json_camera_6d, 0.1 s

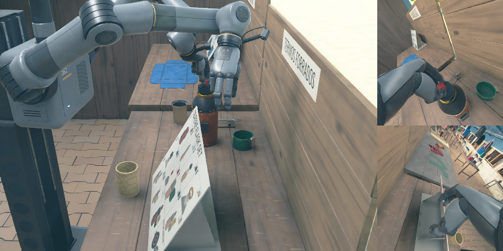R 108 -73 1017, 5 88 47, -39 45 -80, 64, tips 16 7 123, 27 87 125, 6 87 125, -13 41 66. L 59 -166 1396, 22 89 41, -29 46 -84, 11, tips 17 -33 123, 25 -60 124, 6 -60 123, -14 -43 56. Base. Camera 750, -1 -89 -46
{"right": {"position": [0.108, -0.073, 1.017], "rotation": [0.921, 0.137, -0.364, -0.385, 0.453, -0.804], "gripper": 0.064, "thumb": [0.016, 0.007, 0.123], "index": [0.027, 0.087, 0.125], "middle": [0.006, 0.087, 0.125], "ring": [-0.013, 0.041, 0.066]}, "left": {"position": [0.059, -0.166, 1.396], "rotation": [0.933, -0.063, -0.354, -0.288, 0.461, -0.840], "gripper": 0.011, "thumb": [0.017, -0.033, 0.123], "index": [0.025, -0.060, 0.124], "middle": [0.006, -0.060, 0.123], "ring": [-0.014, -0.043, 0.056]}, "base": [0.000, 0.000, 0.000]}

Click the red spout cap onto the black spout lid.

{"right": {"position": [0.110, -0.072, 1.018], "rotation": [0.921, 0.139, -0.363, -0.385, 0.453, -0.804], "gripper": 0.064, "thumb": [0.016, 0.007, 0.123], "index": [0.027, 0.087, 0.124], "middle": [0.006, 0.087, 0.125], "ring": [-0.013, 0.040, 0.066]}, "left": {"position": [0.059, -0.163, 1.396], "rotation": [0.935, -0.057, -0.351, -0.288, 0.456, -0.842], "gripper": 0.000, "thumb": [0.021, -0.063, 0.110], "index": [0.024, -0.045, 0.118], "middle": [0.006, -0.047, 0.117], "ring": [-0.013, -0.042, 0.057]}, "base": [0.000, 0.000, 0.000]}
